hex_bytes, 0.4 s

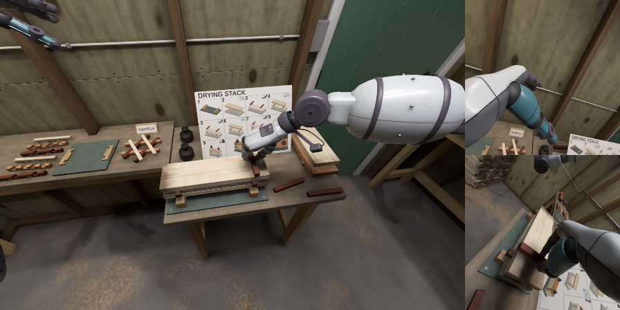R 73 455 421, -9 96 26, -99 -6 -11, 3, tips 21 42 153, 24 75 155, 9 56 79. L -419 85 489, 68 52 52, 45 26 -85, 119, tips 21 14 152, 30 -130 154, 6 -130 154. Base. Camera 1466, 0 73 69, 100 0 0

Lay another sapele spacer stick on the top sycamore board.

86180B8D78018497E6FFF800800800800800800800800800800800800800800800000800800800800800800800800800800800800
